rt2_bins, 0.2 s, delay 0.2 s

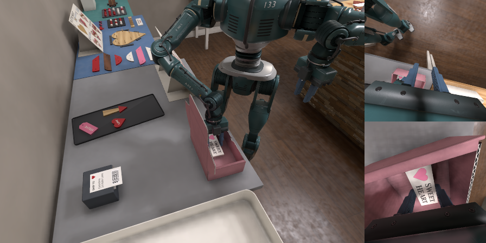R 464 -5 29, 20 15 -97, -61 79 0, 49. L 338 255 287, 0 -2 -100, 70 71 -1, 34. Base. Camera 1021 150 756, -62 -34 -71, -43 90 -5

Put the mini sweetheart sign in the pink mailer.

0 128 128 128 128 128 128 155 128 128 128 128 128 128 176 128 128 128
